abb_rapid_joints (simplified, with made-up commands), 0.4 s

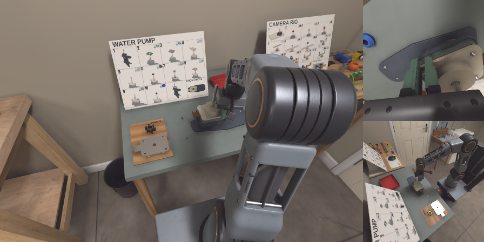R joints 21 10 112 2 58 -7, 431 -137 98, 2 3 -100, 26 97 3, 9. Torso joints 424. Base. Head -14 49. Camera 15 147 590, 64 -16 -75, -25 -97 0
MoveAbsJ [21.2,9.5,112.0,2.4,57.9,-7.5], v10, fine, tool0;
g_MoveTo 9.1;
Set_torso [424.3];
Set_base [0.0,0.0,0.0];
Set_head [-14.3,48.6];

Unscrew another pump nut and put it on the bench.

MoveAbsJ [22.5,10.7,110.4,2.3,58.3,-57.8], v30, fine, tool0;
g_MoveTo 0.1;
